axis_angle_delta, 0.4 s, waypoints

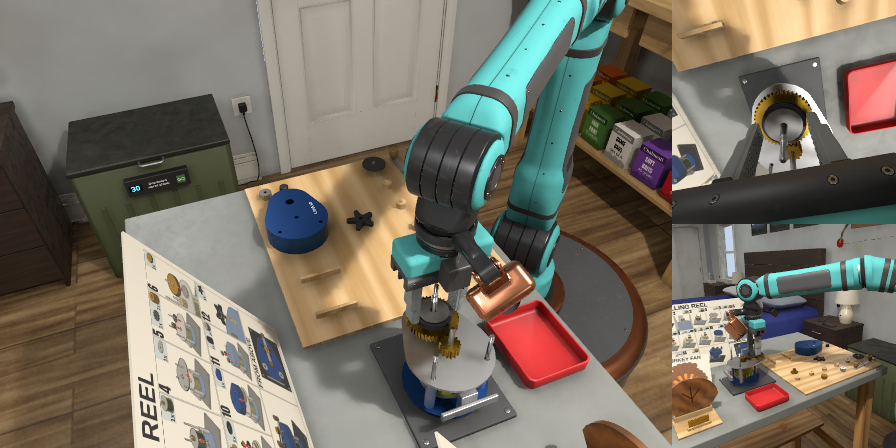R 505 334 974, 1 1 -100, -100 0 -1, 51. Camera 750 708 1510, -22 -71 -66, -94 33 -4

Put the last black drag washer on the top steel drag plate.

position: -0.5 -2.2 6.1; rotation: -0.20 0.22 -0.96 0.5; gripper: 6.4
